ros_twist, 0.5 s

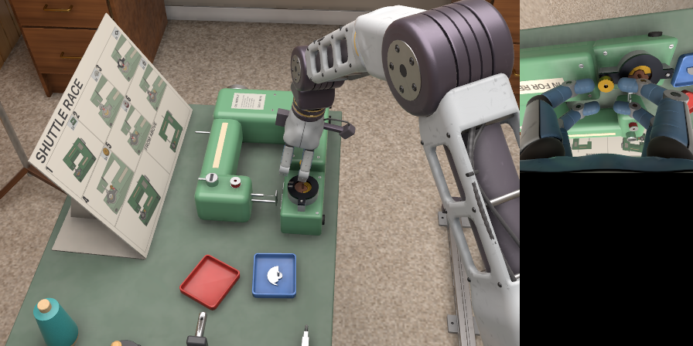R 622 -544 92, 15 -2 -99, 7 100 0, 29, tips 18 -22 131, 18 23 131, -18 17 130, -18 -18 130. Base. Camera 550 275 999, 11 -65 -75, -99 -12 -4

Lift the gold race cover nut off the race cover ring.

twist: {linear: {x: -0.019, y: -0.030, z: 0.000}, angular: {x: 0.00, y: 0.00, z: -1.86}}
gripper: {position: 0.025}
thumb: {thumb_x: 0.000, thumb_y: 0.004, thumb_z: 0.001}
index: {index_x: 0.000, index_y: -0.003, index_z: 0.000}
middle: {middle_x: 0.000, middle_y: 0.002, middle_z: 0.001}
ring: {ring_x: 0.000, ring_y: 0.000, ring_z: 0.000}
cmd_vel: {linear: {x: 0.000, y: 0.000}, angular: {z: 0.000}}
